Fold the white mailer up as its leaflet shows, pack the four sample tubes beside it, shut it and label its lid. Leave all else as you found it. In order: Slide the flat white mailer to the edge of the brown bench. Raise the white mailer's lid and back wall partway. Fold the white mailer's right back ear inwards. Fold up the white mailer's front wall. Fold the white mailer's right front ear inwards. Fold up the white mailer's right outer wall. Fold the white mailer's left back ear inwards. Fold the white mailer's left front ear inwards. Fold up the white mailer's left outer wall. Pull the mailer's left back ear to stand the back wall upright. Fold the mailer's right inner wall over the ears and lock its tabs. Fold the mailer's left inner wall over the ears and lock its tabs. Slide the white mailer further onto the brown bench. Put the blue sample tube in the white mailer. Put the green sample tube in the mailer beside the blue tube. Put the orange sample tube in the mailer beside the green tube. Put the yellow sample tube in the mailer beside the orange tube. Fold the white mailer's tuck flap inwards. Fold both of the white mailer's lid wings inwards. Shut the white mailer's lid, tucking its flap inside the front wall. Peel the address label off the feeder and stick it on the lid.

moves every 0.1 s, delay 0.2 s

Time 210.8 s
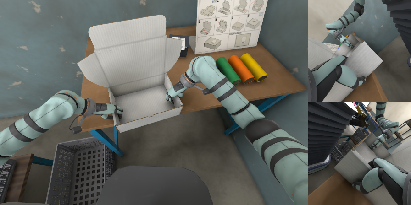C558 R521629331502600501404502473004t511526603i518541604m505542606e582598281 L456629311511599504407512466012t512467603i518441604m503444605e379590251 E502550

R499501499500500500500m500490495 L504495500498501507500t500497500
R500499499 L505496501498500506500t500496500
Rt504530486m502488493 Lt500496500
Rm503486491 L502498499500500501500t500496499i500502500m500502500
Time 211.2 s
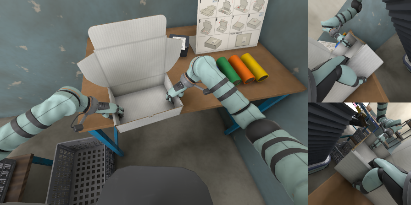C558 R521628330502600501404502474003t511526603i518541604m501542606e583597280 L458628310502600501406502465014t513468605i518438605m503445606e380588256 E502550

Lt501487494i499508498m500505498
R500499498m501490494 L501498499t503477489i499515497m500508497
R500496499m500492496 L501496500t504472485i499517495m500509496
R499494502 L500493504500501500500t504475486
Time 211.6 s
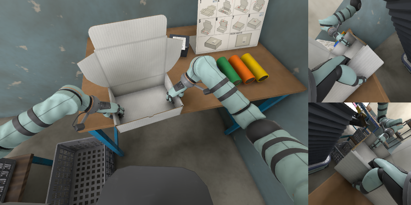C558 R522628330502600501404502474003t511525603i518541604m504542606e583597280 L458628310501600501406501466006t513465604i517445604m503447605e380588256 E502550

R497493510500503500500m500491495 L497492518500503500500t504474486m501510496
R494495518500506500500 L493495532500506500500
R492498523501507500500m501489494 L491498540500507500500
R492500523501507501500m503486492 L491500540500506500500
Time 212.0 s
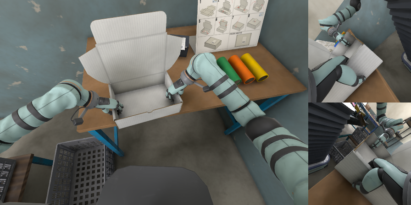C558 R520627335502600500402502478004t511525603i518541604m501542606e581595283 L455626318501600501404501470004t513464604i517448603m504448605e381586262 E502550

R495503516501505501500 L495503527501505500500
R497504507501502500500m502488493 L499504513
R498502501m501490495e492503500 L501502504
R499500499m500492496
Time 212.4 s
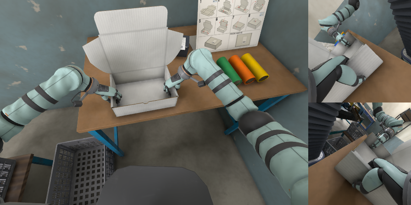C558 R519628342502600501401502485003t512525604i518541604m504542606e577594286 L453628330501600500403501478004t513464604i517448603m504448605e385586268 E502550

hold
hold
R500499499t501516495i499493497m500495498 L501497500t501487494i500505498m500505498
Rt499500500i500499500m499500500 Lt499500500i500500501m500501500
R501498499t500499500i500501500m500501500 L501496499t500501500i500499500m500499500
